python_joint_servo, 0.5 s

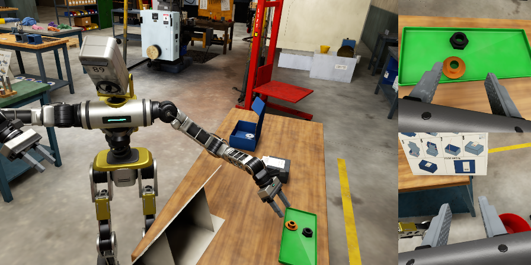R joints 122 78 -99 114 129 -62 -29, 416 -209 337, 32 70 -64, 91 -42 0, 40. L joints 12 51 12 82 23 -65 31, 487 641 87, 52 50 -69, 68 -73 -1, 61. Torso joints 448. Base. Camera 1274 96 887, -86 20 -47, 20 98 4
right.servo_j([2.127, 1.356, -1.736, 1.995, 2.243, -1.084, -0.514])
right.gripper.move(0.040)
left.servo_j([0.217, 0.883, 0.204, 1.435, 0.402, -1.143, 0.540])
left.gripper.move(0.061)
torso.move(0.448)
base.move(0.000, 0.000, 0.000)

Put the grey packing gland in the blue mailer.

right.servo_j([2.127, 1.356, -1.736, 1.995, 2.244, -1.084, -0.515])
left.servo_j([0.387, 0.836, 0.115, 1.221, 0.247, -1.040, 0.608])
